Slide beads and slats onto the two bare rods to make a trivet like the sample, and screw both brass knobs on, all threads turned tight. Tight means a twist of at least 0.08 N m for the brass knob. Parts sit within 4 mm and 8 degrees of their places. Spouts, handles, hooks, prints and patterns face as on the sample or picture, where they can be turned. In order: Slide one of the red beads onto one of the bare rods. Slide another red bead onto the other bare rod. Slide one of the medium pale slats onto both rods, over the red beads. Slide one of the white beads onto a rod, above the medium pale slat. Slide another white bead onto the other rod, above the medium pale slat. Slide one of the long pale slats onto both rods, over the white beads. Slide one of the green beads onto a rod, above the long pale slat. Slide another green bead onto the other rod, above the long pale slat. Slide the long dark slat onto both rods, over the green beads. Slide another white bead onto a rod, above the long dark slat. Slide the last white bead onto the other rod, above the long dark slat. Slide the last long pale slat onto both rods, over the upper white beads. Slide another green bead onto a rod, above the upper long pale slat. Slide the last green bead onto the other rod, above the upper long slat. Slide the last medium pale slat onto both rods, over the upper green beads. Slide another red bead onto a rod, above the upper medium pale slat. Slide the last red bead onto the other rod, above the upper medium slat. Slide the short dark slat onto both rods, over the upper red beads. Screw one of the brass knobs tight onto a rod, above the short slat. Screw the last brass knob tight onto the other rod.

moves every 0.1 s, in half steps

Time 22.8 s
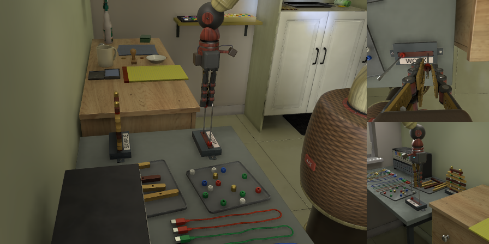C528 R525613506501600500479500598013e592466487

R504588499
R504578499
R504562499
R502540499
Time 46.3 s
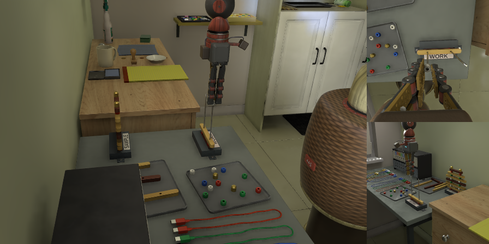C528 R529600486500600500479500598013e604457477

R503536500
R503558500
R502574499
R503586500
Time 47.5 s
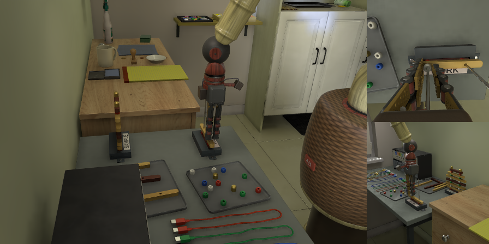C528 R529631486501600500479500598021e584473479

hold
hold
hold
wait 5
R504484499
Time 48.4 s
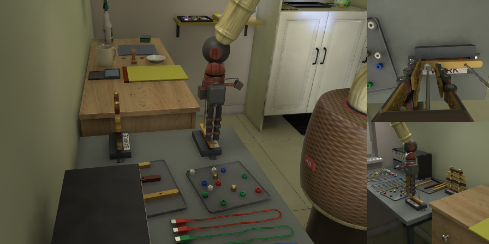C528 R529631486501600500479500598026e584473479

R503468500
R502440499
R502418499
R503398500
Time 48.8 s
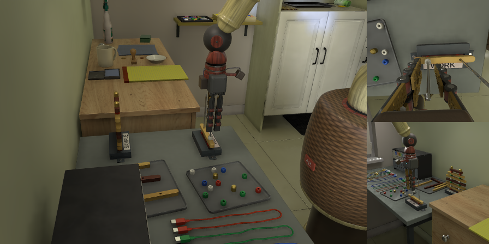C528 R529622486500600500479500598026e591466478

R500390500500500500500
R499386496
R494392487
R480416457
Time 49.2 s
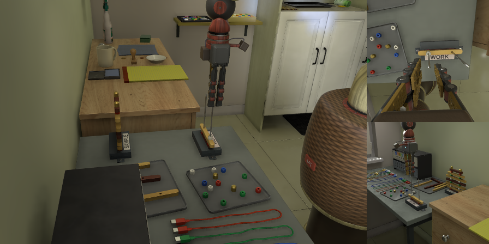C528 R529597485499600500479500598026e605456476

R466446427
R457476406
R456502402
R464536411
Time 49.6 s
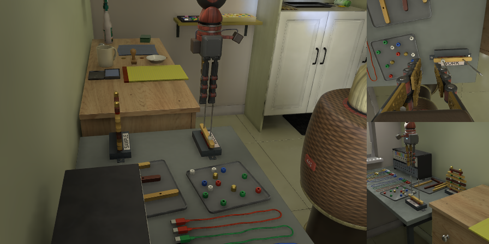C528 R521591467500600501479499598026e602456469

R471562426
R479586445
R485598463
R491606479
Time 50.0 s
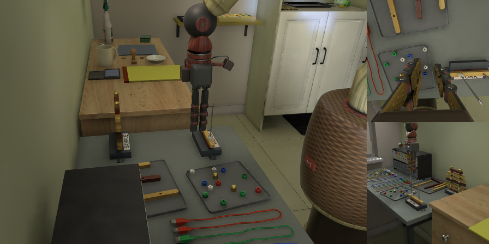C528 R515608454501600501479500598026e589465463

R496608488
R501602494
R502592499
R501566502
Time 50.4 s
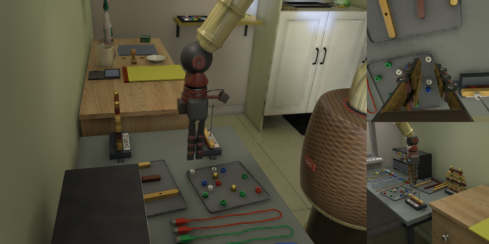C528 R514627452501600500479500598026e578477460

R503540503
R501514502
hold
R503498503
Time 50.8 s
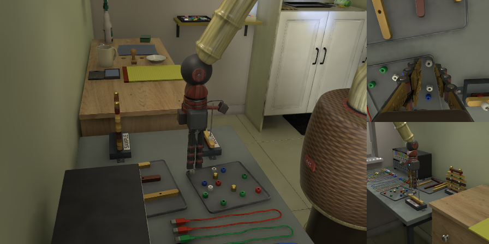C528 R514635451500600500479500598026e575481460

hold
hold
hold
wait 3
R501502504
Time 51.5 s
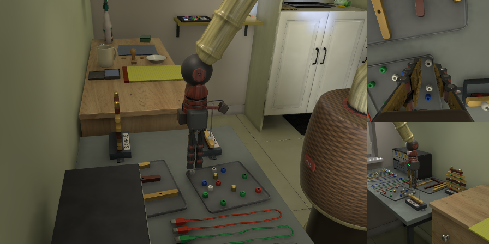C528 R514635452500600500479500598026e575481460

R501510504
R502522506
R504530505
R503526503
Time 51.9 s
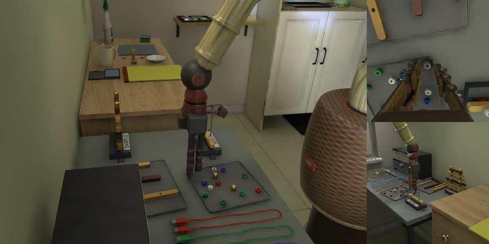C528 R514640452500600500479500598026e572484460

R501516502
hold
hold
hold
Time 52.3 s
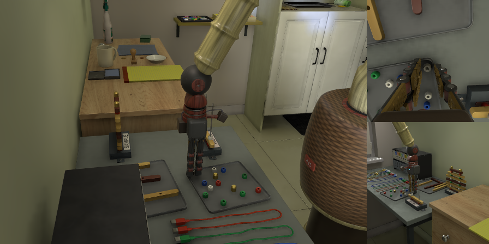C528 R514642452500600500479500598026e571486460

R501498502500500500474
R501498502
hold
hold
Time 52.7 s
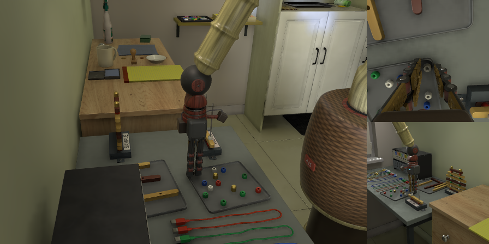C528 R514642452500600500479500598026e571486460

hold
hold
hold
hold
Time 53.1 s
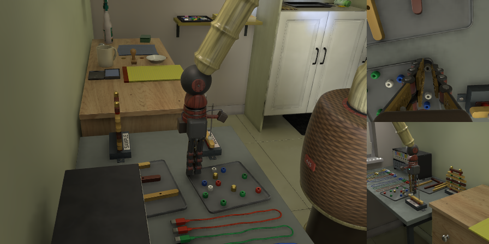C528 R514642452500600500479500598014e571486460

hold
hold
hold
hold
